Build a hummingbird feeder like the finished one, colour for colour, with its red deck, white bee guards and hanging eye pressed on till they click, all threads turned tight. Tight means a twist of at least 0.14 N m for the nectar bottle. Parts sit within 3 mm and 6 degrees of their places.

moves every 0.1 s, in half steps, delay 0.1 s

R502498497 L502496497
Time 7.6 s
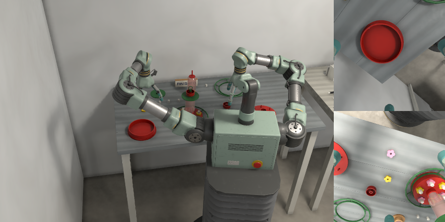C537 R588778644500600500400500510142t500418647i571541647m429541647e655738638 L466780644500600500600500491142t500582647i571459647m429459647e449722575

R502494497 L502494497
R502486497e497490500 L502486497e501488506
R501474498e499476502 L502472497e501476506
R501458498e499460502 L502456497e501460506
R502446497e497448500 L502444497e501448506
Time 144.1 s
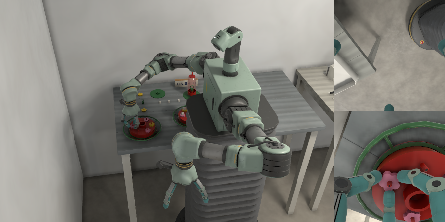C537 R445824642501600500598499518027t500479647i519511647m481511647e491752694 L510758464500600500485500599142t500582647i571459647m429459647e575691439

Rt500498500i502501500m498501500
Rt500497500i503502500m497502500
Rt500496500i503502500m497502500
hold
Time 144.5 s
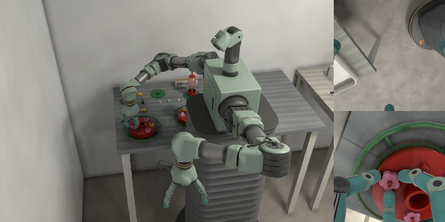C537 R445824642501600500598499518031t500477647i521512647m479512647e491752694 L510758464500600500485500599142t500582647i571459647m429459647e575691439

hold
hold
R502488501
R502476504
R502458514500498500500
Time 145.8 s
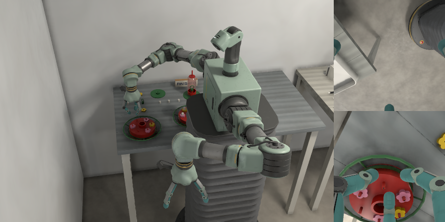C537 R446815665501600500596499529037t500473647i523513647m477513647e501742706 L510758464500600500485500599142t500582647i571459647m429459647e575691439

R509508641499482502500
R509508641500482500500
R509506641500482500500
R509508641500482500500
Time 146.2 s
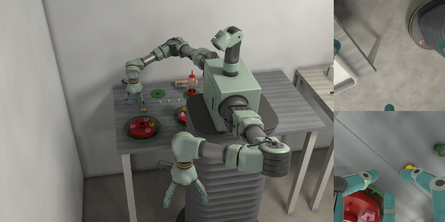C537 R447817688501600499592500538037t500473647i523513647m477513647e510738712 L510758464500600500485500599142t500582647i571459647m429459647e575691439

R510508640502482501500
R509510639502482501500
R510512637502482501500
R511514630500484500500
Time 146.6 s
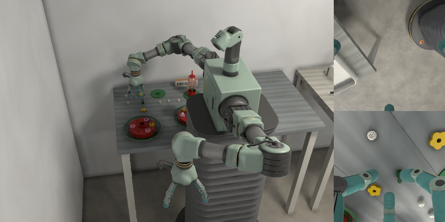C537 R448819711501600500588500548037t500473647i523513647m477513647e514736714 L510758464500600500485500599142t500582647i571459647m429459647e575691439

R509516613500486500500
R507512586502488501500
R506508558502492501500
R504502531
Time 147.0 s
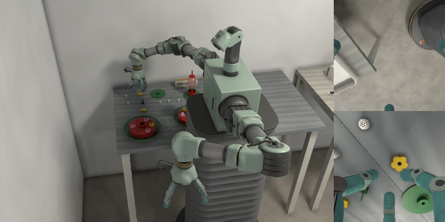C537 R449822731501600499584500555037t500473647i523513647m477513647e512738713 L510758464500600500485500599142t500582647i571459647m429459647e575691439

hold
R503498502
hold
hold
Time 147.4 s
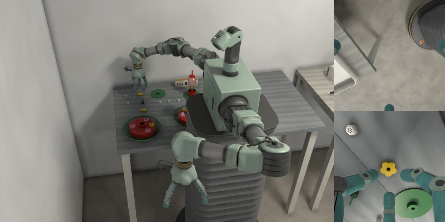C537 R449823735501600500583500556037t500473647i523513647m477513647e511739713 L510758464500600500485500599142t500582647i571459647m429459647e575691439

hold
hold
hold
R502496497
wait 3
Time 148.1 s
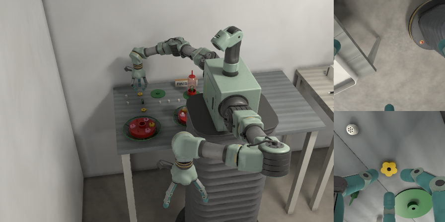C537 R449823735501600500583500556037t500473647i523513647m477513647e512739713 L510758464500600500485500599142t500582647i571459647m429459647e575691439

hold
R503518500t500498500i502501500m498501500
R500540500500502500500
R501556498
R501556498m499501500
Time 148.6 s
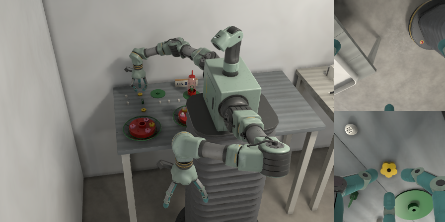C537 R449825735501600500583499556039t500472647i524514647m476514647e511740712 L510758464500600500485500599142t500582647i571459647m429459647e575691439

R503542500
R503526500
R501510498
hold
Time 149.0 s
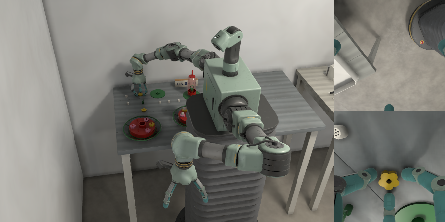C537 R449833735501600500583499555041t500472647i525514647m475514647e508745709 L510758464500600500485500599142t500582647i571459647m429459647e575691439

hold
Rt500499500
hold
Ri501500500
Rt500505500i496497500m505497500
hold
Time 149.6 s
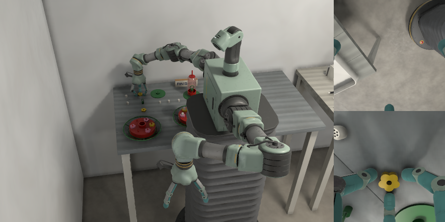C537 R449833735501600500583500555041t500471647i525514647m475515647e508746709 L510758464500600500485500599142t500582647i571459647m429459647e575691439

Rt500506500
Rt500506500i495497500m505497500
Rt500506500i495497500m505497500
Rt500506500m505497500 L503498500
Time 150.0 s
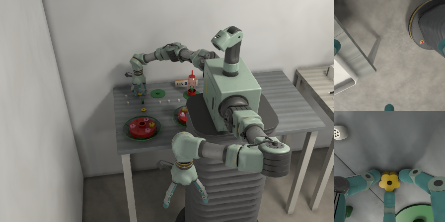C537 R449833734500600500583500555030t500477647i521512647m480512647e508746709 L510758464500600500485500599142t500582647i571459647m429459647e575691439

Rt500502499i497499499m503498499
Rt500504498i495497497m505497497
R503500500
R503496500
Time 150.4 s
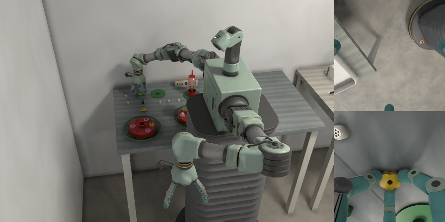C537 R449833734501600500583500555027t500479647i519511647m481511647e508746709 L510758464500600500485500599142t500582647i571459647m429459647e575691439

R504490501i496498498
R504482501
R503468492500496500500
R503450477500492500500
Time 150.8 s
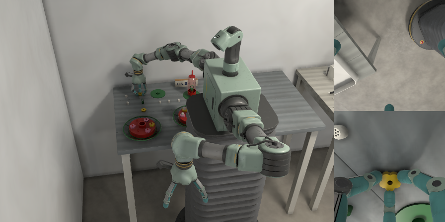C537 R449833735501600500583499555027t500479647i519511646m481511647e508745710 L510758464500600500485500599142t500582647i571459647m429459647e575691439

R502438451500486500500
R502434426500480500500
R503444398500476500500
R502454380500472500500
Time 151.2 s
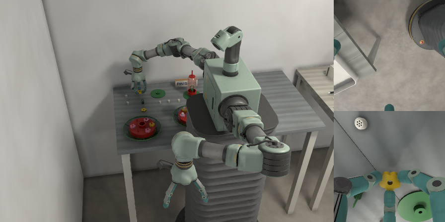C537 R449825729501600500580499561027t500479647i519511646m482511647e512739713 L510758464500600500485500599142t500582647i571459647m429459647e575691439

R503466368500472500500
R503474363497470500500
R504478361497470500500
R504482361497470500500
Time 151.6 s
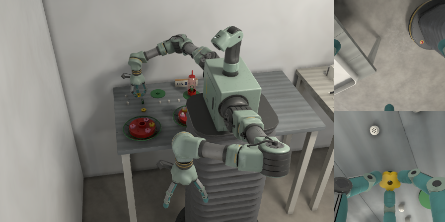C537 R449818709501600501569499572027t500479647i519511646m482511647e515735715 L510758464500600500485500599142t500582647i571459647m429459647e575691439

R504482361500470500500
R504484361500470500500
R503482363500470500500
R504484361498470499500
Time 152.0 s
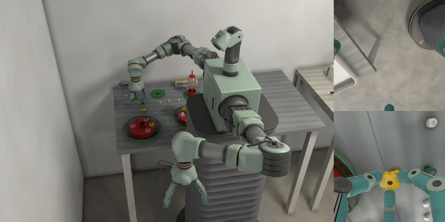C537 R449816686500600500556500583027t500479647i519511646m482511647e511737713 L510758464500600500485500599142t500582647i571459647m429459647e575690439

R503484368498472499500
R503486378498474499500
R503486401500478500500
R502490428499484502500
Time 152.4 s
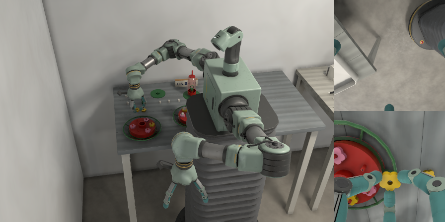C537 R450814664501600500542500591027t500479647i519511646m482511647e503740708 L510758464500600500485500599142t500582647i571459647m429459647e575691439

R503492457
R502496478
R503496492498498499500
hold
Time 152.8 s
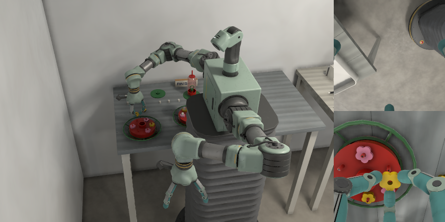C537 R450813655500600500535500594027t500479647i519511646m482511647e499742704 L510758464500600500485500599142t500582647i571459647m429459647e575691439

hold
R502498501500500500500
R502500501
R503512500
R503526500
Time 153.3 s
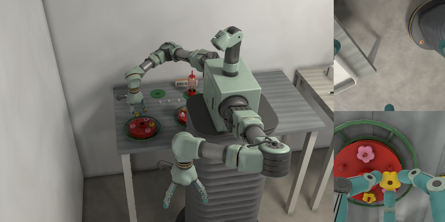C537 R450812654501600500535500594027t500479647i519511646m482511647e498742704 L510758464500600500485500599142t500582647i571459647m429459647e575691439

R503536500
R500536500
R502530501
R502524501
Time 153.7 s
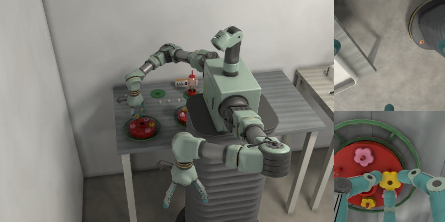C537 R450817654501600500535500594027t500479647i519511646m482511647e498744703 L510758464500600500485500599142t500582647i571459647m429459647e575691439

R502520501
R503518500
R503520500
R502520501
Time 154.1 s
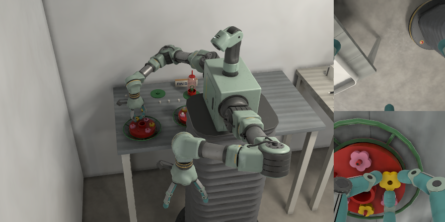C537 R450822654501600500535500594027t500479647i519511646m482511647e498746703 L510758464500600500485500599142t500582647i571459647m429459647e575691439

R502514501i495499499
hold
hold
hold
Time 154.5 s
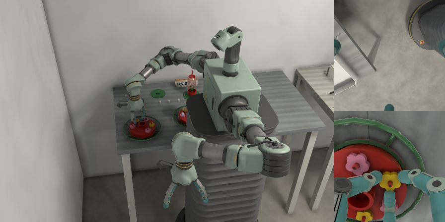C537 R450824654501600500535500594027t500479647i519512647m481511647e498747702 L510758464500600500485500599142t500582647i571459647m429459647e575691439

Rt500503499i497498499m504498499
Rt500501500i499499500m501499500
Rt500499500i501500500m499500500
Rt500498500i502501500m498501500
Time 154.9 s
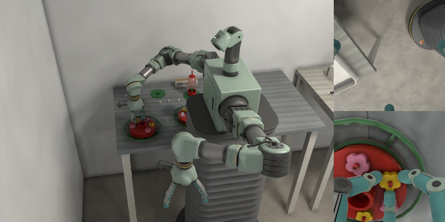C537 R450825654501600500535500594027t500479647i519512647m481511647e498747702 L510758464500600500485500599142t500582647i571459647m429459647e575691439

Rt500496500i503502500m497502500
Rt500496500i504503500m496502500
Rt500496500i502501500m498501500
hold
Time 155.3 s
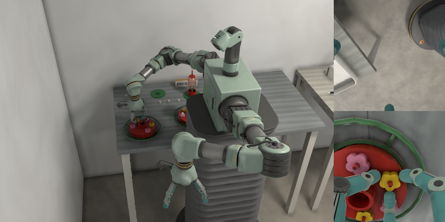C537 R450824654501600500535500594034t500476647i522513647m478513647e498747702 L510758464500600500485500599142t500582647i571459647m429459647e575691439

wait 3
R502490501
R502478501
R504462508
R505452519
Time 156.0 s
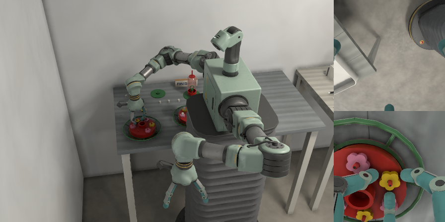C537 R450824654501600500535500594037t500473647i523514647m477513647e498747703 L510758464500600500485500599142t500582647i571459647m429459647e575691439

R511456541500496500500
R515468565500494500500
R521490587500492500500
R523506604500492500500
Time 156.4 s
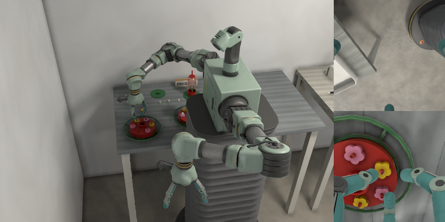C537 R451817659501600500533500594037t500473647i523514647m477513647e502742706 L510758464500600500485500599142t500582647i571459647m429459647e575691439

R526518614500492500500
R526522616500492500500
R522522608500492500500
R522518596500492500500
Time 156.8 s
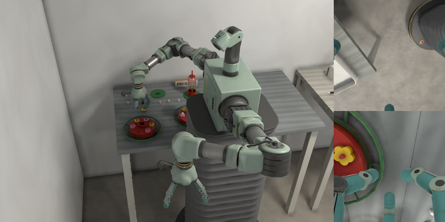C537 R454819677501600500529500596037t500473647i523514647m477513647e511738713 L510758464500600500485500599142t500582647i571459647m429459647e575691439

R518514572
R512508550
R508504526
hold
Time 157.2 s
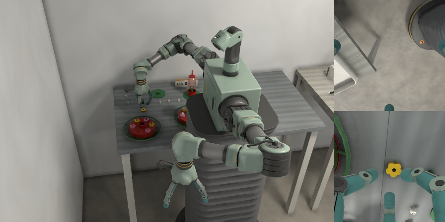C537 R457822690501600499525500597037t500473647i523514647m477513647e517736716 L510758464500600500485500599142t500582647i571459647m429459647e575691439

hold
hold
R501520498502498501500t500498499i502501499m498501499
R501540498
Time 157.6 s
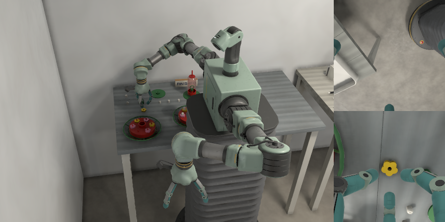C537 R457822692501600500525500597037t500473647i523514647m477513647e517735716 L510758464500600500485500599142t500582647i571459647m429459647e575691439

R501558498i502501500
R502556501t500499500
R502544501
R503528500
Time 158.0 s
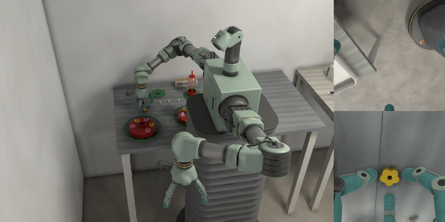C537 R457831692501600500525500597041t500471646i525515647m475514646e516739714 L510758464500600500485500599142t500582647i571459647m429459647e575691439

hold
hold
hold
hold
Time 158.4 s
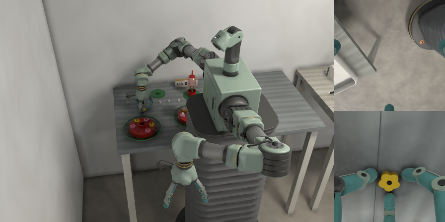C537 R457833692500600500525500597041t500471646i525515647m475514646e515741714 L510758464500600500485500599142t500582647i571459647m429459647e575691439

Rt500504500i497497500m503498500
Ri496497500
Rt500504500i496497500m503498500
Rt500504500i496497500m503498500
Rt500504500i496497500m503498500
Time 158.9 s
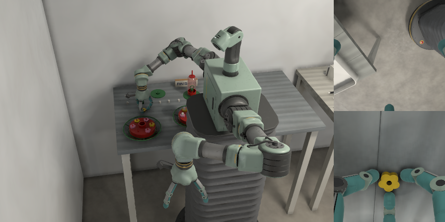C537 R457834692500600500525500597035t500475646i523513647m478513646e515741714 L510758464500600500485500599142t500582647i571459647m429459647e575691439

Rt500504500i496497500m503498500
Rt500504500i496498500m504498500
R503500500t500499500i496498500m499500500
Rt500501499i498499499m502499499
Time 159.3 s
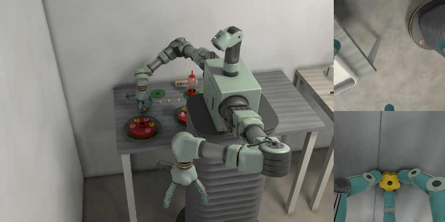C537 R457833692500600500525500597028t500479647i519511647m480512647e515741714 L510758464500600500485500599142t500582647i571459647m429459647e575691439

Rt500503499i496497498m504497498
Ri497498498
R503496500
R503494500t500503499i497498499
R503486500
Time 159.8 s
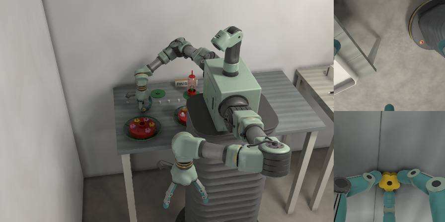C537 R457834692500600500525500597027t500479646i519511646m481511646e515741714 L510758464500600500485500599142t500582647i571459647m429459647e575691439

R502476497
R501456483
R500440464
R497430435
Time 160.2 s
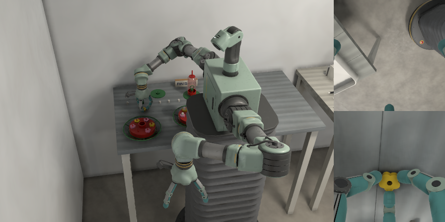C537 R457832691500600500525500597027t500479647i519511646m481511646e515739714 L510758464500600500485500599142t500582647i571459647m429459647e575691439

R497432409498502499500e475492490
R494440384e458502480
R494448371500502500500e441508469
R493458363500502500500e432518460
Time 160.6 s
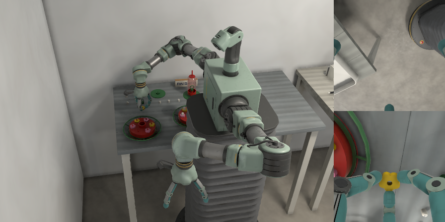C537 R457821681500600500525500597027t500479647i519511646m481511646e513738714 L510758464500600500485500599142t500582647i571459647m429459647e575691439

R492468360
R492476357500504500500
R494482358
R495486367
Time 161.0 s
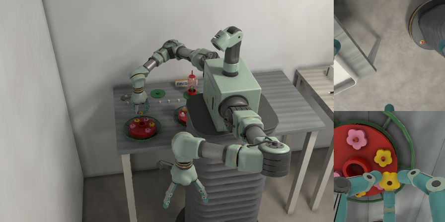C537 R455815656500600500526500596027t500479647i519511646m481511646e501741707 L510758464500600500485500599142t500582647i571459647m429459647e575690439

R495488382498502499500
R497490409
R498492438
R500496467
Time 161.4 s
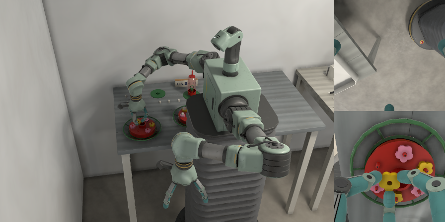C537 R454813635501600500528500596027t500479647i519511646m481511646e489745696 L510758464500600500485500599142t500582647i571459647m429459647e575691439

hold
hold
hold
hold
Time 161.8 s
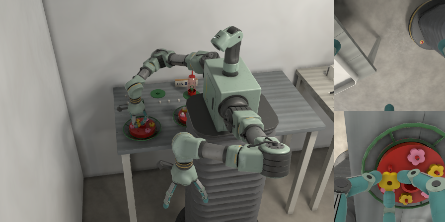C537 R453813631501600500528500596027t500479647i519511646m481511646e487746693 L510758464500600500485500599142t500582647i571459647m429459647e575691439

hold
hold
R502498504
hold
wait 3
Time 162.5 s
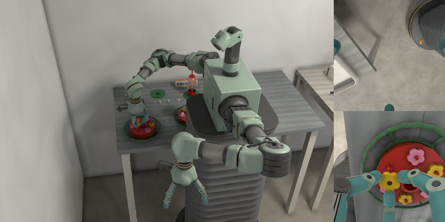C537 R453813632501600499528500596027t500479647i519511646m481511646e487746693 L510758464500600500485500599142t500582647i571459647m429459647e575691439

R502512501
R500526500502502501500
R500536500
R500536500
R502530501
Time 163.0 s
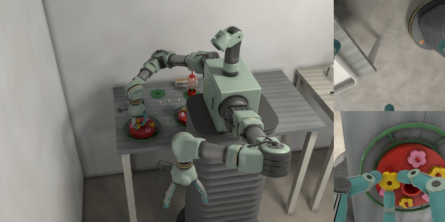C537 R453816631501600500528500596027t500479647i519511646m481511646e487748692 L510758464500600500485500599142t500582647i571459647m429459647e575691439

R502524501
R502520501
R502520501
R502520501
